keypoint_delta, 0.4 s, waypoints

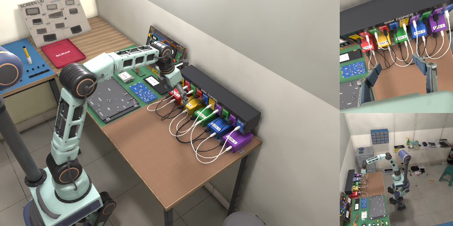R 25 870 1032, 24 95 19, 60 1 -80, 103. Base. Camera 1082, -1 69 72, 100 1 0

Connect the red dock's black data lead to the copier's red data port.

R466483461475502523517502467 B500500500
